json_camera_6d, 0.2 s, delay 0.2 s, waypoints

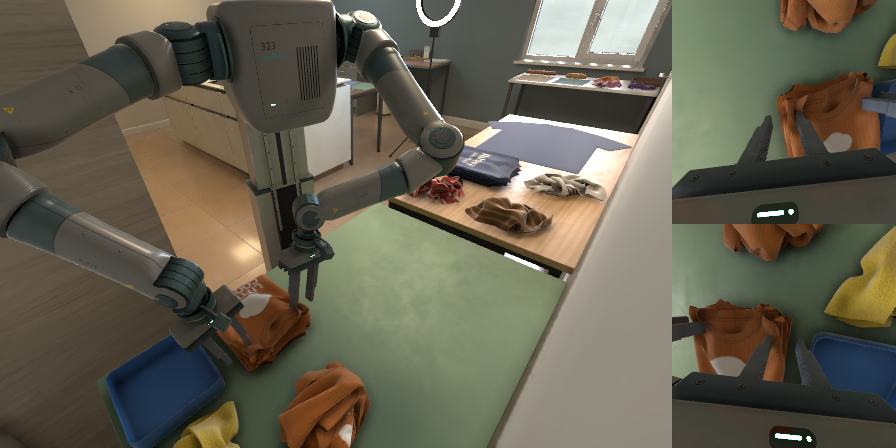R -230 287 709, 18 72 67, -68 59 -44, 44. L -91 202 823, -11 89 44, -69 25 -68, 44. Base. Camera 699, -4 -82 -57
{"right": {"position": [-0.230, 0.287, 0.709], "rotation": [0.714, 0.375, -0.591, -0.677, 0.588, -0.443], "gripper": 0.044}, "left": {"position": [-0.091, 0.202, 0.823], "rotation": [0.716, 0.381, -0.586, -0.690, 0.252, -0.679], "gripper": 0.044}, "base": [0.000, 0.000, 0.000]}

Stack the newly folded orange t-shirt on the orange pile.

{"right": {"position": [-0.231, 0.285, 0.705], "rotation": [0.713, 0.377, -0.591, -0.677, 0.589, -0.441], "gripper": 0.044}, "left": {"position": [-0.090, 0.197, 0.822], "rotation": [0.716, 0.380, -0.586, -0.689, 0.252, -0.679], "gripper": 0.044}, "base": [0.000, 0.000, -0.001]}
